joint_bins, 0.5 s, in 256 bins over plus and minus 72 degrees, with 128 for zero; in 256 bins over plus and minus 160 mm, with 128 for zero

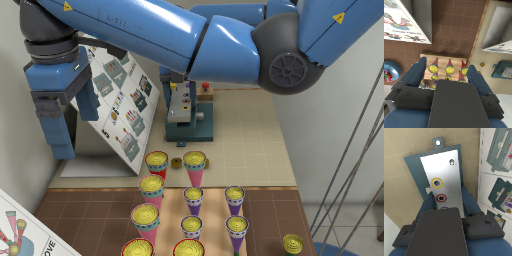R joints 2 12 78 0 -89 -97, 508 -234 858, 0 0 -100, 100 8 0, 58. L joints -3 29 84 0 -113 3, 596 187 1039, 0 0 -100, 0 -100 0, 94. Torso joints 805. Base. Camera 343 629 1343, 13 -83 -55, -99 -12 -5

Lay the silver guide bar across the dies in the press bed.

128 128 127 128 128 128 193 128 128 128 128 128 128 255 128 128 128 128
